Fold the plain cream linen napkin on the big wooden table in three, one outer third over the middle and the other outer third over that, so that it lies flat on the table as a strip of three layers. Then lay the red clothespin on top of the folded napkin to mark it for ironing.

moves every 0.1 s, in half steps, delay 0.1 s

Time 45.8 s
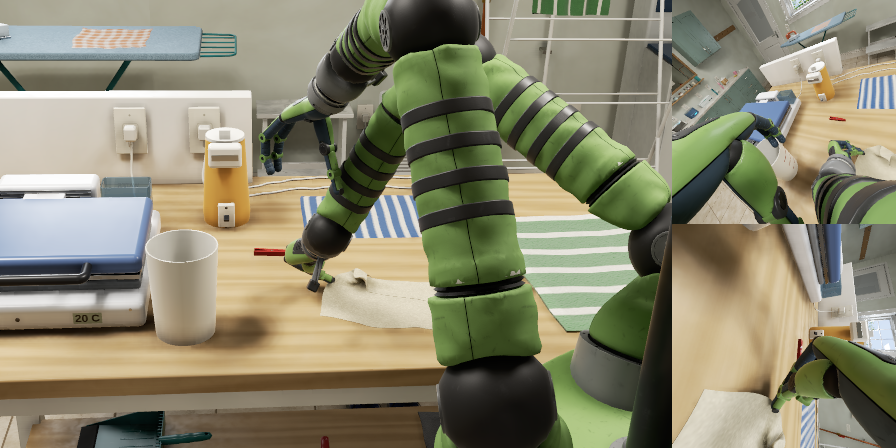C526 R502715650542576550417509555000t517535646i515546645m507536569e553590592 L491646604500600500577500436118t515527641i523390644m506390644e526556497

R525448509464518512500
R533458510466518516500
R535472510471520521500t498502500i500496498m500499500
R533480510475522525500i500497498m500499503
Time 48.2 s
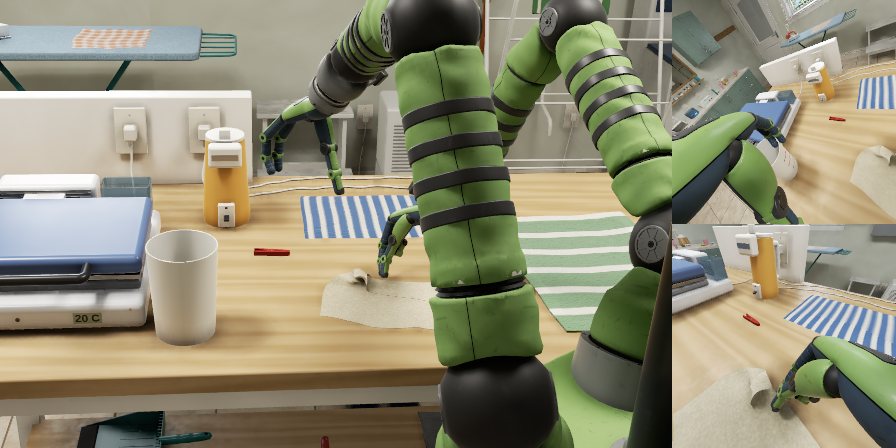C526 R526718655463587467457515589000t517536646i516548645m505535574e592584615 L491646604500600500577500436118t515527641i523390644m506390644e526556497

R445500487503496492500t499500499i501493498
R443498489508492485500t499504498i501489496m501500500
R439500485513488479500t499506499i501487496m501500497
R440500483513486477500t499506499i501487495
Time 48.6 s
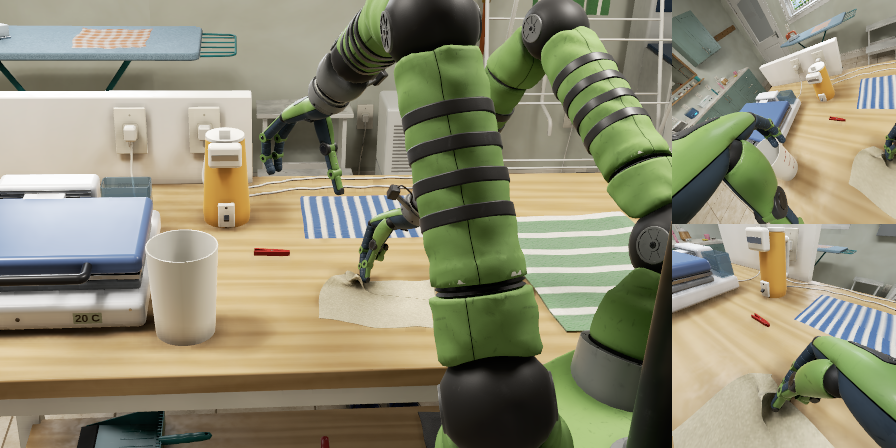C526 R518718653469590469456516588000t517537645i516548645m505535574e584585612 L491646604500600500577500436118t515527641i523390644m506390644e526556497

R442500479513486477500t499506499m501501497
R445500475513486479500t499507499m501501497
R447500471513486479500m501501497
R447498469513486479500m500501497
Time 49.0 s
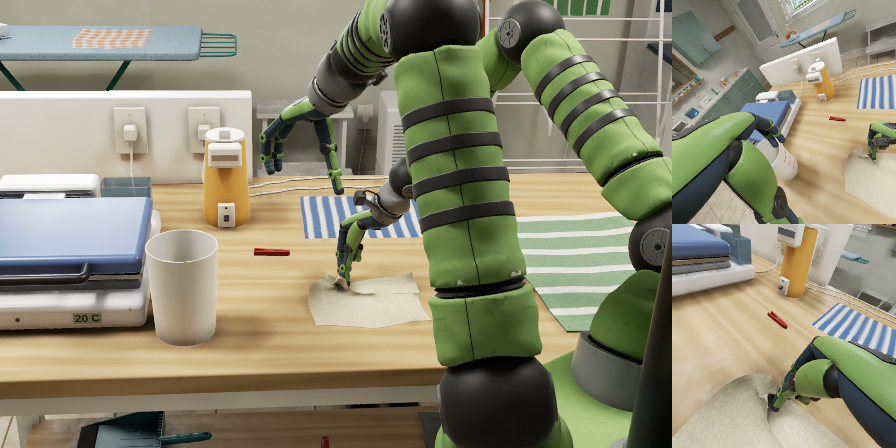C526 R507719650486596474449516585000t517537646i516547645m506536570e573586606 L491646604500600500577500436118t515527641i523390644m506390644e526556497

R449492472513486479500t499508499i501487494m500501497
R451482472514486482500m501501496
R459470475512486483500m501500497
R466458478512486483500
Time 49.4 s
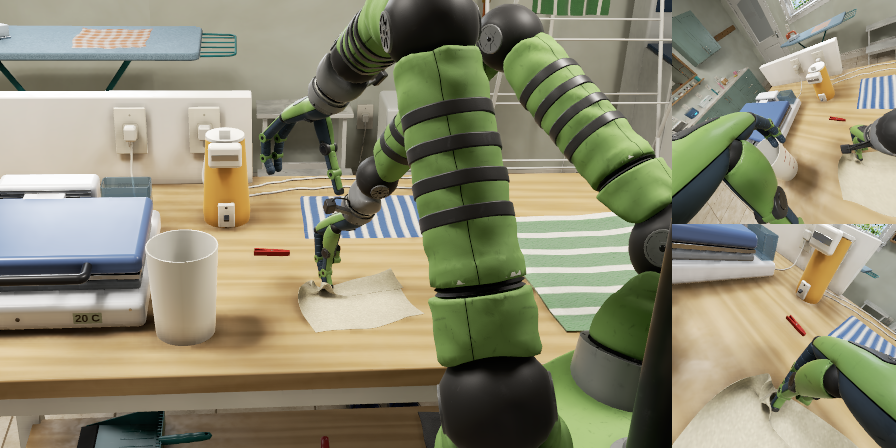C526 R500718646498598480445516582000t517536646i515546645m507536569e566586601 L491646604500600500577500436118t515527641i523390644m506390644e526556497

R476450485512484483500
R481446488514480484500
R485444490514480484500
R487446492514482484500
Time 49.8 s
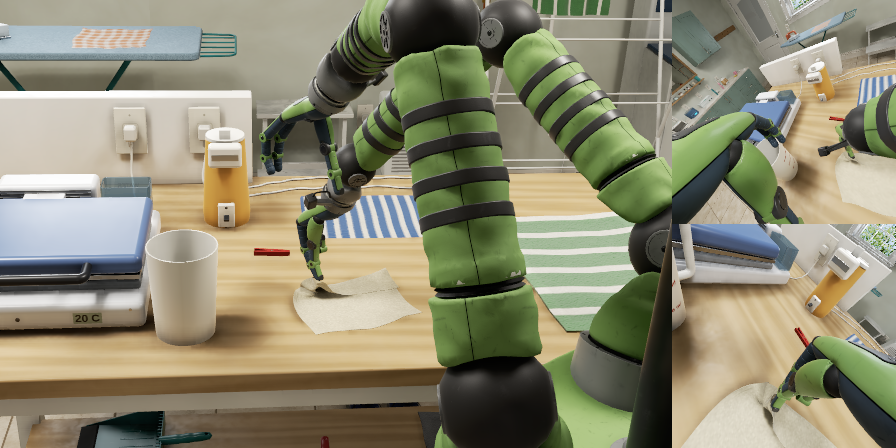C526 R496710644510599488438515577000t517536646i515546645m507536568e567582599 L491646604500600500577500436118t515527641i523390644m506390644e526556497

R493462493509488489500
hold
R500494496t498504500i501493497
Rm500499501
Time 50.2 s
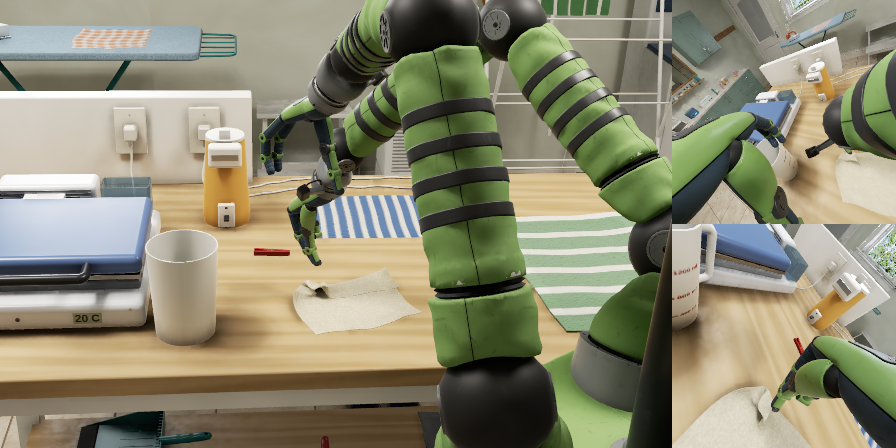C526 R495704644517598494434515573000t517536646i515546645m507536568e568580597 L491646604500600500577500436118t515527641i523390644m506390644e526556497

Rt498506500i501492496m500499502
Rt499504500i501495498m500499502
R500498498500498500500i501495497m500500502
R504498498500490502500t499503499m500500502
R506500501499478506500m500500503
R512502501499468508500i500495498
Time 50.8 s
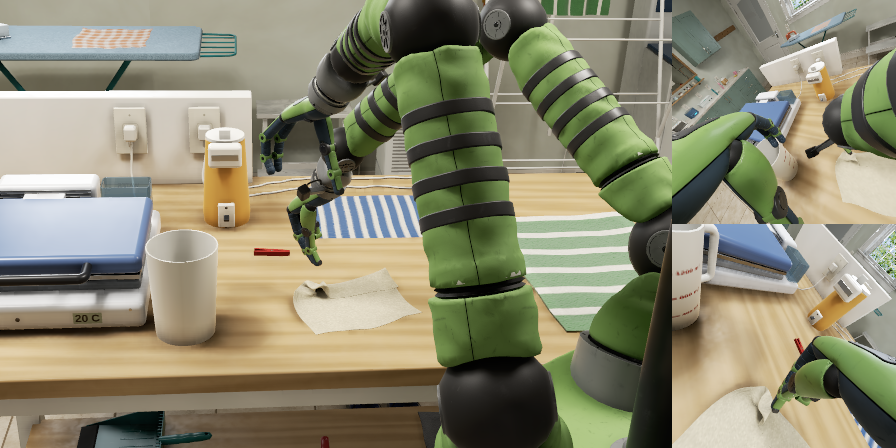C526 R495704644516599495431515571000t517535646i515547644m506535571e569580599 L491646604500600500577500436118t515527641i523390644m506390644e526556497

R514504502499460510500i500495498
R514504502499456512500t499502499
R514504502497456512500i501495498
R514504502496456514500t499501499
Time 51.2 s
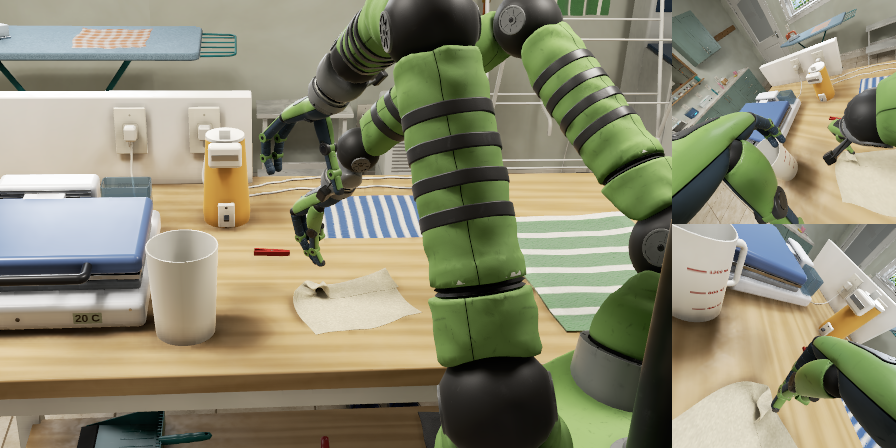C526 R497705644511599498415511552000t517536646i514548645m506535572e580582607 L491646604500600500577500436118t515527641i523390644m506390644e526556497

R514504502497456512500i501495498m499500502
R514504502496456514500i501496498
R514502504497456512500t499500499
R516502504496456514500
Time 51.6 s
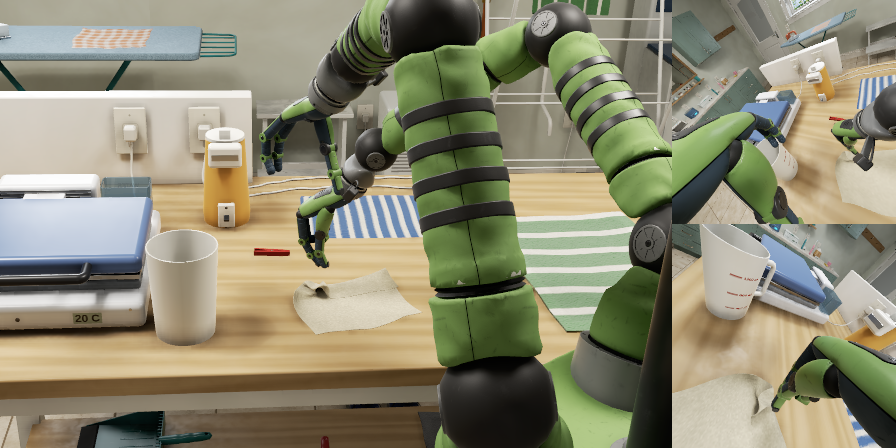C526 R499706645505600498404505527000t517537645i515548645m506535573e597593622 L491646604500600500577500436118t515527641i523390644m506390644e526556497

R514502504499456512500
R514504502498456514500m499500501
R512502503499454512500t499499499
R514504504496454514500
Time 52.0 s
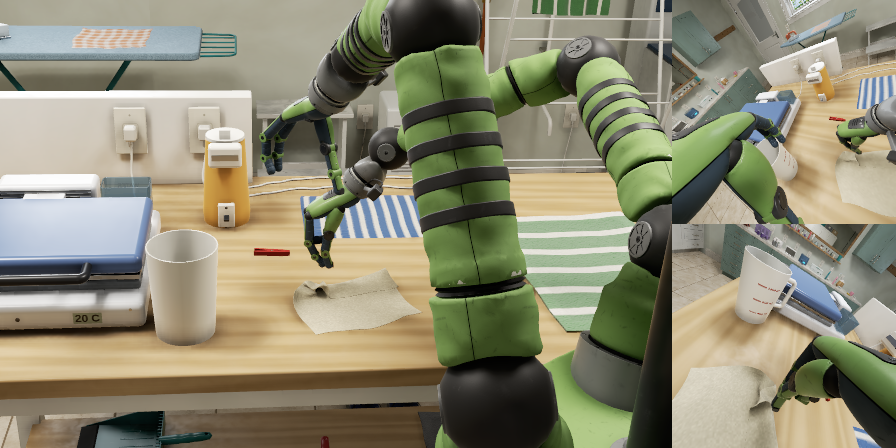C526 R501707646498600497400498500000t517537645i515548645m505535573e612611632 L491646604500600500577500436118t515527641i523390644m506390644e526556497

R514502504497454512500
R514504504497456512500m499500500
R514504502499456512500t499498499e523598513
R514504504499456512500i501496499e509592509
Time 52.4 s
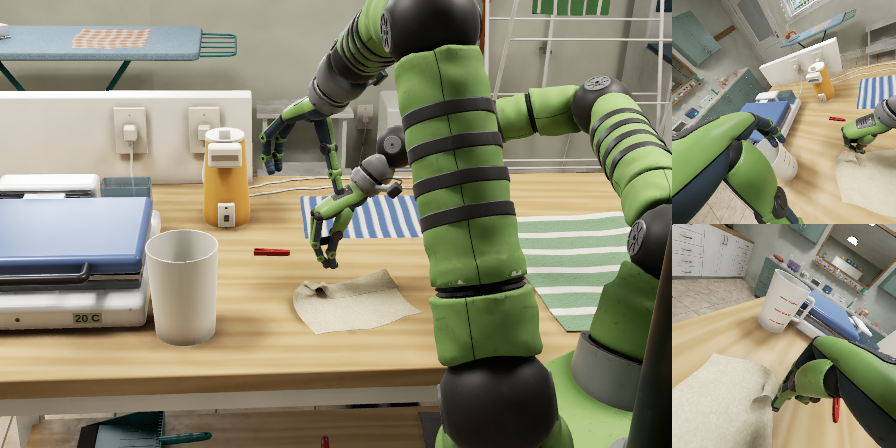C526 R503708647492599494404490472000t517537645i515548645m504535573e619629636 L491646604500600500577500436118t515527641i523390644m506390644e526556497

R514504504499456512500i502496499m499500500e497580506
R512504503497456512500m498500501
R512504501497458512500i501495498
R510504501499464510500
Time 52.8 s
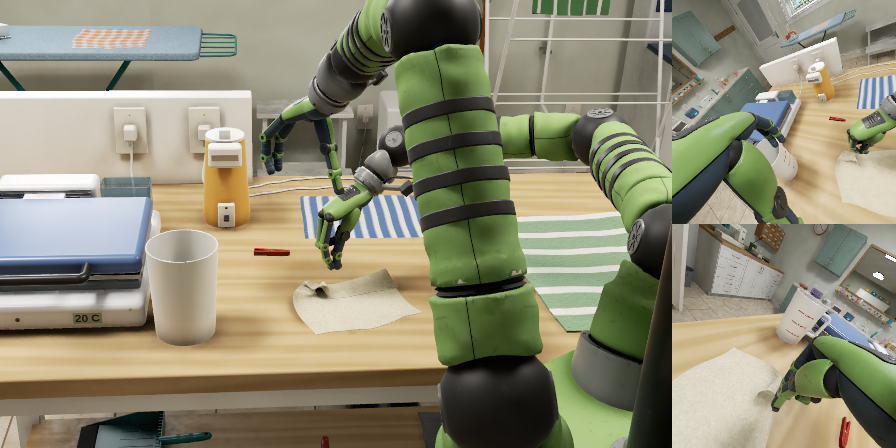C526 R505709648486599489417483448000t517537645i517549645m503535574e619642636 L491646604500600500577500436118t515527641i523390644m506390644e526556497

R506502501499472506500
R504500500500484504500t499497498i501496498m499500500
R502498498
hold
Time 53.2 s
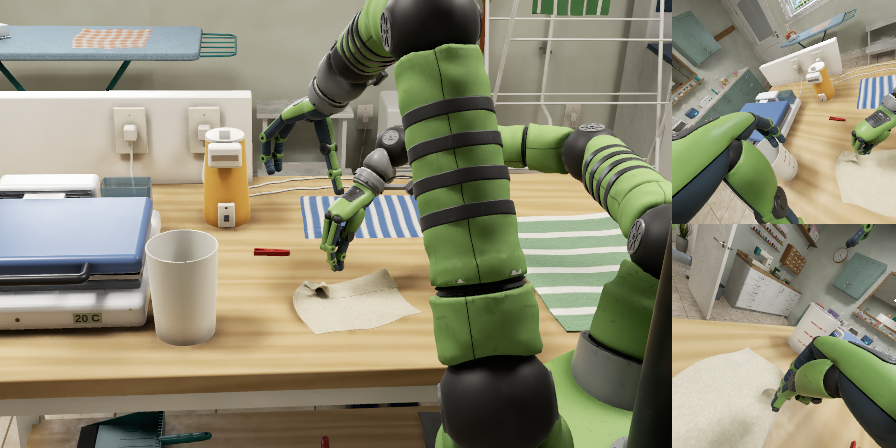C526 R506709649484598486427479435000t517537645i518549645m502535574e616646636 L491646604500600500577500436118t515527641i523390644m506390644e526556497

hold
hold
R504524498498500502500m499500500
R510548501496500503500
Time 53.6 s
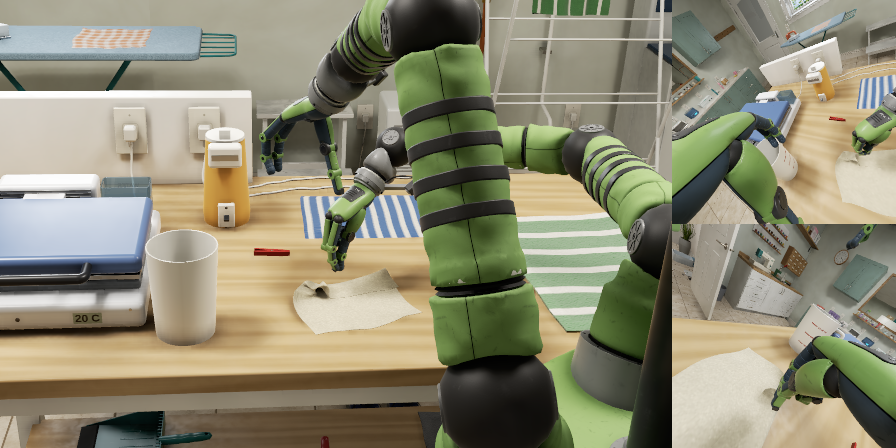C526 R507711649483598485427478435000t518538645i518549645m502535574e616646636 L491646604500600500577500436118t515527641i523390644m506390644e526556497

R514562504495500505500t498495498i500496498
R512550503495500505500t499495498
R508528499i501496498m499500500
hold
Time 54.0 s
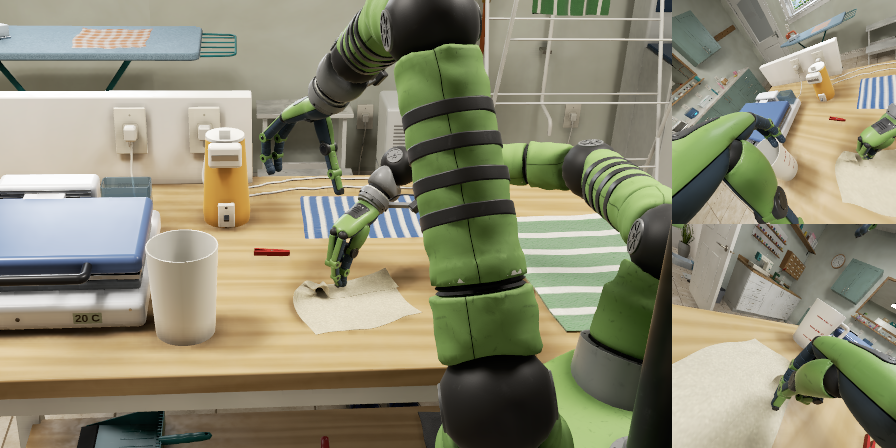C526 R508720649481597483428474436000t518538645i519550645m501535574e617654635 L491646604500600500577500436118t515527641i523390644m506390644e526556497

Rt498499498i500489496m500500499
R500498498t498502498i499486495m502500497
Rt498503499m503500496
Rm503500496
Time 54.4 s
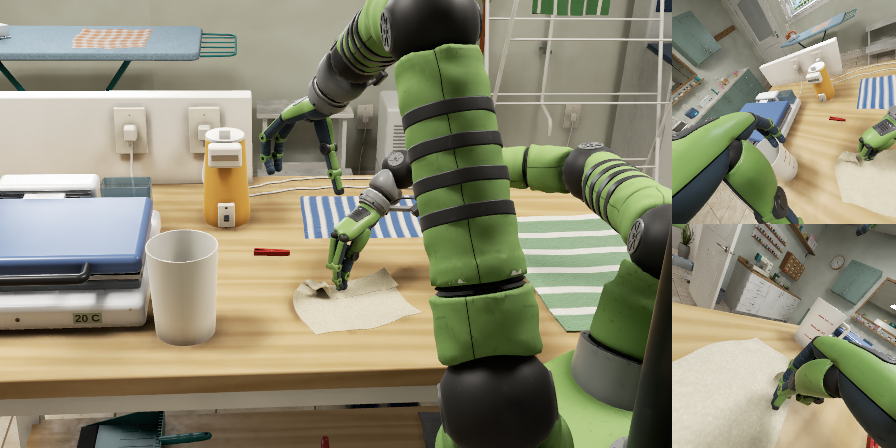C526 R508720649481597483428474436000t517538645i519549645m503535571e617654635 L491646604500600500577500436118t515527641i523390644m506390644e526556497

Rt499504499i499486495m502501497
Rm502501497
Rt499506499m501501497
Rt499506499m500501498
R498498496502500498500t498494501i499497497m500499501
R495498493504500497500t498470501i499524501m501499503
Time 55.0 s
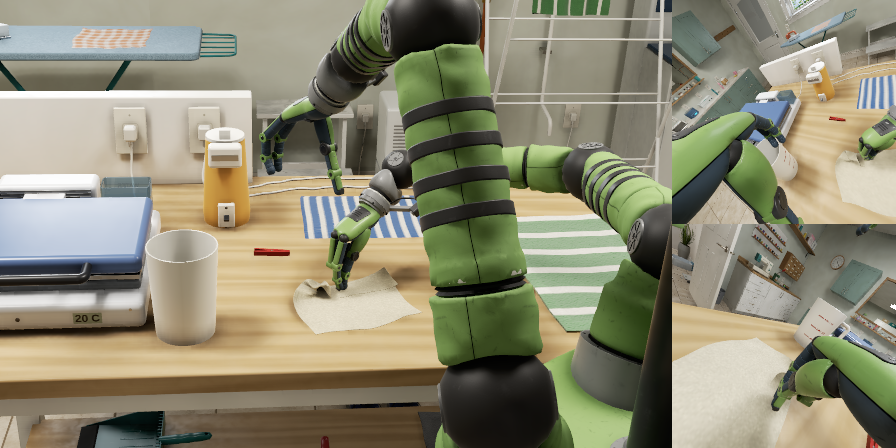C526 R508720649481597483428474436000t517537645i518547646m505536567e617654635 L491646604500600500577500436118t515527641i523390644m506390644e526556497

R493498491507500495500t499454498i499542500m501496509
R493502491507500493500t499456497i498537500m501499511
R495508491507500491500t499463494i498526497
R497512494507500491500t500471492
